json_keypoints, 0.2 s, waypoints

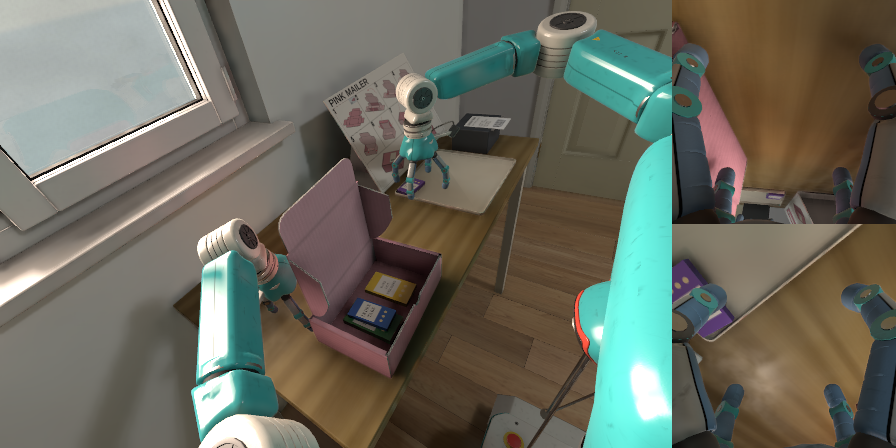R 519 -280 825, 0 0 -100, -10 99 0, 106, tips 0 -60 123, 60 0 123, 0 60 123, -60 0 123. L 589 107 782, -4 -38 -92, 65 69 -32, 126, tips 0 72 123, 73 0 123, 0 -73 123, -73 0 123. Base. Camera 205 341 1273, 57 -55 -61, -78 -59 -20
{"right": {"points": [519.0, -279.7, 944.5, 525.4, -342.1, 824.4, 512.6, -217.0, 824.6], "thumb": [0.0, -59.5, 123.0], "index": [59.7, 0.0, 123.2], "middle": [0.0, 59.6, 123.0], "ring": [-59.6, 0.0, 123.1]}, "left": {"points": [594.1, 152.8, 893.2, 636.6, 157.2, 759.4, 541.4, 56.4, 805.6], "thumb": [0.0, 72.2, 122.5], "index": [72.6, 0.0, 122.9], "middle": [0.0, -72.9, 122.9], "ring": [-72.7, 0.0, 123.0]}, "base": [0.0, 0.0, 0.000]}

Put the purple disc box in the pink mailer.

{"right": {"points": [554.6, -318.3, 938.4, 578.2, -377.2, 818.7, 529.9, -261.0, 818.0], "thumb": [0.0, -59.6, 122.9], "index": [59.5, 0.0, 123.3], "middle": [0.0, 60.3, 122.5], "ring": [-59.8, 0.0, 122.9]}, "left": {"points": [594.3, 152.5, 892.8, 636.7, 156.9, 759.0, 541.5, 56.2, 805.2], "index": [73.0, 0.0, 122.7], "middle": [0.0, -72.8, 122.9], "ring": [-73.1, 0.0, 122.7]}}
